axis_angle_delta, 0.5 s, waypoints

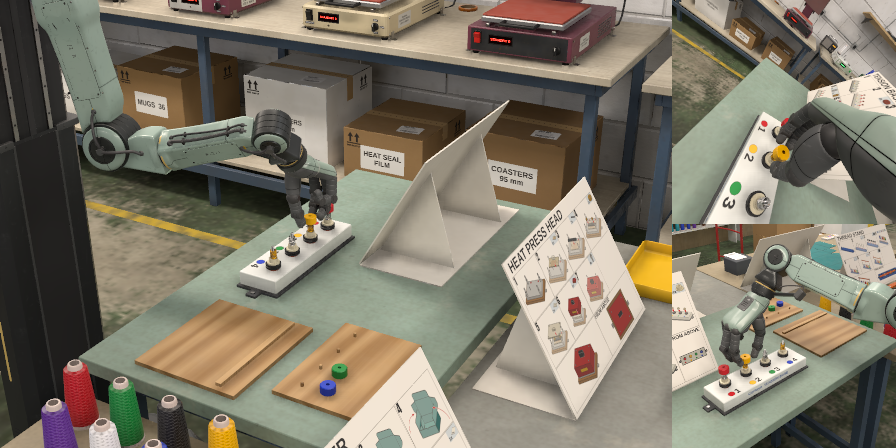R 456 266 98, 1 0 -100, 5 100 0, 31, tips 20 31 149, 31 81 150, 8 81 149, -13 48 80. Base. Camera 1587 -1248 988, -52 74 -43, 82 57 -2

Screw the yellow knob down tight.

position: 0.3 0.1 0.0; rotation: 0.00 0.01 1.00 46.4; gripper: 3.1; thumb: 0.0 0.0 0.0; ring: 0.0 0.0 0.0
base: 0.1 0.0 0.0
